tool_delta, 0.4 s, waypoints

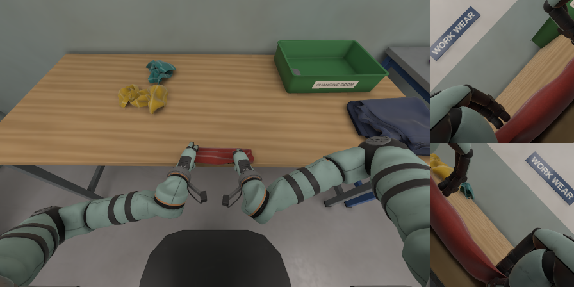R 70 509 269, -7 84 54, -12 -54 83, 2, tips 11 29 105, 14 42 105, 4 44 105. L -73 504 278, 8 84 54, -12 54 -83, 32, tips 13 -17 104, 18 -61 105, 3 -61 105. Base. Head 0 48. Camera 533, 0 84 55, 100 0 0

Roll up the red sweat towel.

R500500500500500500498t504517494i502488495m500496498 L500505500500500500490t500496500i500508500m500506500 B500500500 E500500
